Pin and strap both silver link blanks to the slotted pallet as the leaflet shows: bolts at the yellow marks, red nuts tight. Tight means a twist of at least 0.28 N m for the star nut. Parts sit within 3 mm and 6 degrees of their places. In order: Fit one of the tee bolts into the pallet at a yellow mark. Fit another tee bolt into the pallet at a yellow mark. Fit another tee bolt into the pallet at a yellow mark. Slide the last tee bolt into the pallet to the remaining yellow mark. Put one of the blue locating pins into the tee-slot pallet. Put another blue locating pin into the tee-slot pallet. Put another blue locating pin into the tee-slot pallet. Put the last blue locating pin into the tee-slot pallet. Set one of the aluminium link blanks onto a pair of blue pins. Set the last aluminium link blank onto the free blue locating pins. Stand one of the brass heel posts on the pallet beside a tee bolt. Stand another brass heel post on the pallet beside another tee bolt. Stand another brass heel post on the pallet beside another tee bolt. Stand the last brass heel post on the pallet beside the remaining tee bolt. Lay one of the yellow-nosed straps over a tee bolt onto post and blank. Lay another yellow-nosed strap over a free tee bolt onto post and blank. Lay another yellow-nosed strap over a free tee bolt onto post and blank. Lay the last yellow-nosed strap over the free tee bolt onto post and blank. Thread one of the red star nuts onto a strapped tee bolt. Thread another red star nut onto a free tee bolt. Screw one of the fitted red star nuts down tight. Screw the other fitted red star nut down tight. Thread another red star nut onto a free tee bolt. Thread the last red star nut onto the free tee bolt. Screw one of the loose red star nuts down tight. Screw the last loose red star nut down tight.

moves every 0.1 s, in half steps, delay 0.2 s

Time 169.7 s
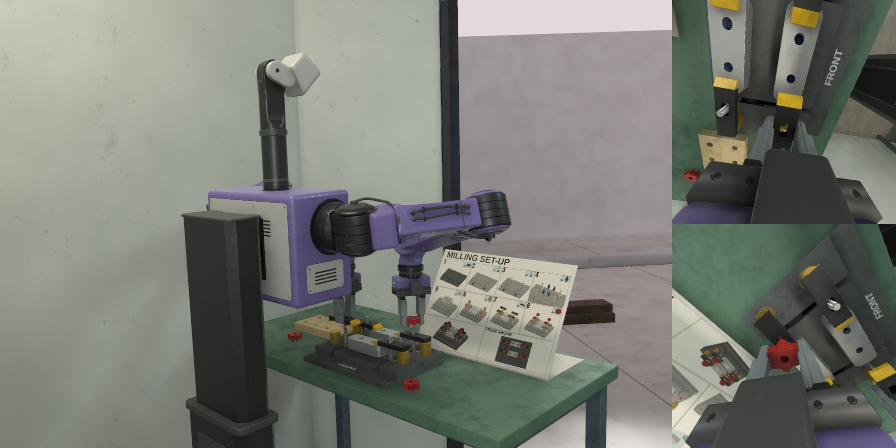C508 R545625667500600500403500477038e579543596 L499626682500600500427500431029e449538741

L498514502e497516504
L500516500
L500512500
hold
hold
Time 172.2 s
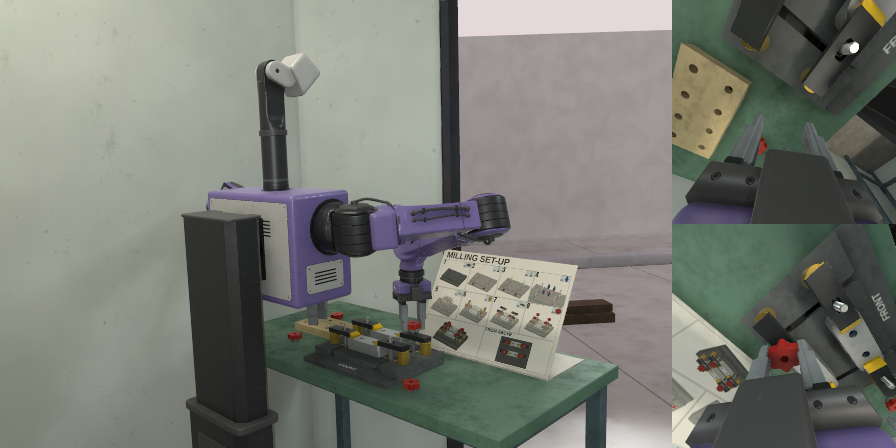C508 R545629667500600500403500477038e579545597 L476633708501600499470500405055e408543744

L422548582502440500500
L445548558502456500500
L469546534502474502500
L487532516
hold
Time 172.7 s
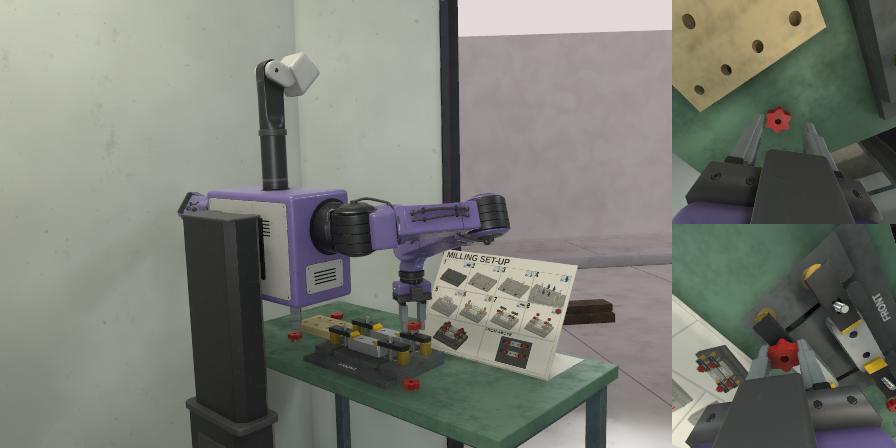C508 R545629667500600500403500477038e579545597 L461642722500600500506500400055e387549736

L500506502500498500500
hold
hold
hold
L498516500
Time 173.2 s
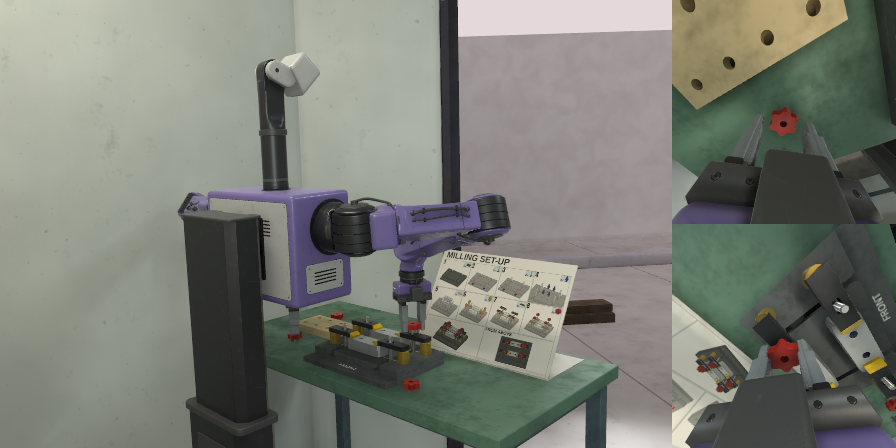C508 R545629667500600500403500477038e579545597 L460644723500600500508500400055e388549737

L498530500
L496538501
L498534500
L500522500
L502512500500500500460
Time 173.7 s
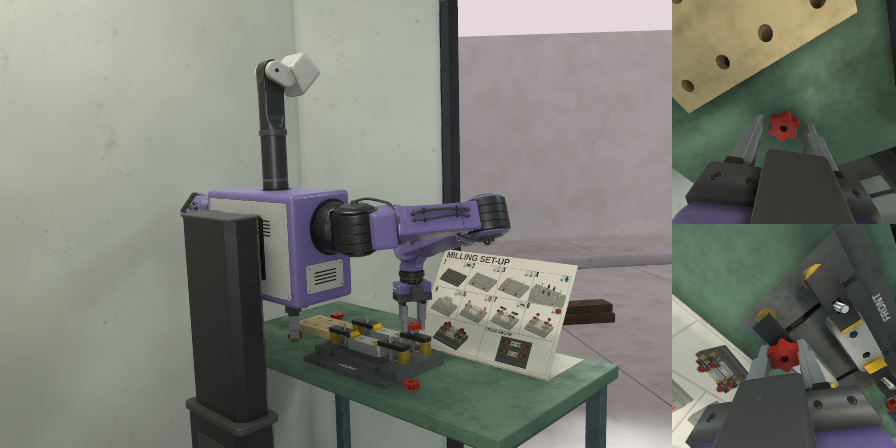C508 R545629667500600500403500477038e579545597 L460649723500600500508500400055e391549738

L502504500500500500460
L500502500500500500460
L500500500500500500490
L500498500500498500490
L507482497500494500490
L516462493500486500500
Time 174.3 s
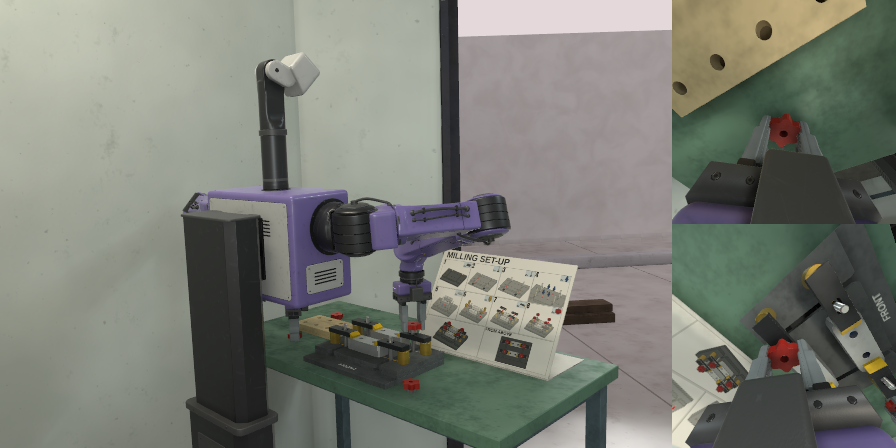C508 R545629667500600500403500477038e579545597 L460650723500600500508500400038e392550739

L540444482500466500500
L563438472500444500500
L583440462500426500500e585476532
L594446458500416500500e602474533
L597450454500412500500
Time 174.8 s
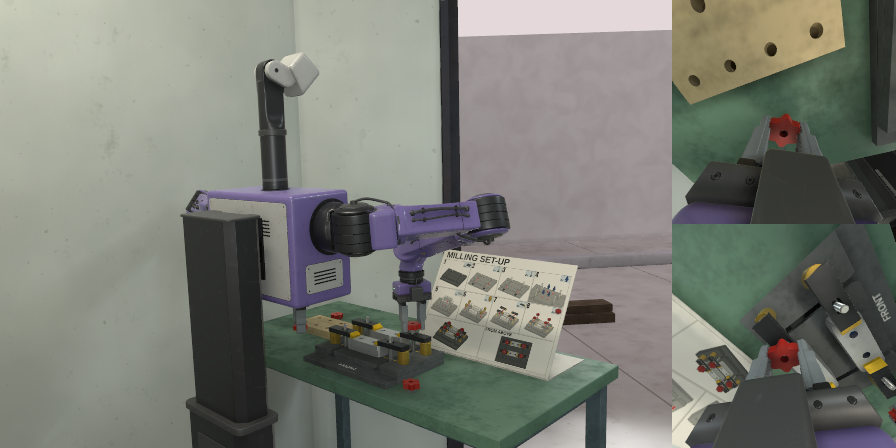C508 R545629667500600500403500477038e579545597 L468641720500600500534500406038e398546741

L599452453500410500500
L599454453500410500500
L601454453500410498500
L601454453500410498500e616460493
L601454453500410498500e609464485
